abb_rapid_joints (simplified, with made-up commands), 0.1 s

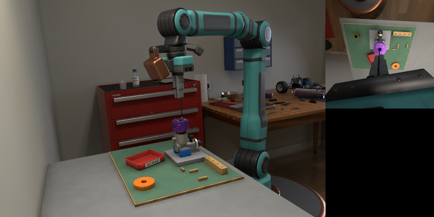R joints -28 -10 100 0 90 10, 495 236 233, 0 0 -100, -31 95 0, 2. Camera 803 1072 372, -28 -94 -20, -95 30 -8
MoveAbsJ [-28.4,-9.7,99.8,0.2,89.9,10.5], v10, fine, tool0;
g_MoveTo 2.4;

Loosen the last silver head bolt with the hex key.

MoveAbsJ [-28.5,-9.4,99.5,0.2,89.8,47.0], v20, fine, tool0;
g_MoveTo 0.1;
